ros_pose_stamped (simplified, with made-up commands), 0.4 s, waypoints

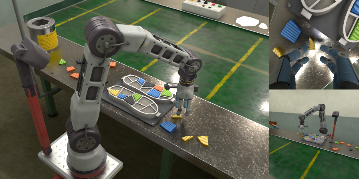R 691 -248 47, 0 0 -100, 82 57 0, 33, tips 18 -25 147, 18 25 147, -18 24 147, -18 -24 147. Camera -170 -614 879, 63 46 -62, 60 -80 2
pose: {position: {x: 0.6912, y: -0.2481, z: 0.0473}, orientation: {x: 0.462, y: 0.887, z: -0.002, w: 0.001}}
gripper: {position: 0.0331}
thumb: {thumb_x: 0.0180, thumb_y: -0.0246, thumb_z: 0.1469}
index: {index_x: 0.0184, index_y: 0.0246, index_z: 0.1467}
middle: {middle_x: -0.0184, middle_y: 0.0243, middle_z: 0.1467}
ring: {ring_x: -0.0184, ring_y: -0.0242, ring_z: 0.1467}

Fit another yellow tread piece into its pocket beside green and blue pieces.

pose: {position: {x: 0.6904, y: -0.2529, z: 0.0301}, orientation: {x: 0.430, y: 0.903, z: -0.001, w: -0.001}}
gripper: {position: 0.0335}
thumb: {thumb_x: 0.0180, thumb_y: -0.0247, thumb_z: 0.1468}
index: {index_x: 0.0184, index_y: 0.0249, index_z: 0.1470}
middle: {middle_x: -0.0184, middle_y: 0.0247, middle_z: 0.1468}
ring: {ring_x: -0.0184, ring_y: -0.0245, ring_z: 0.1468}
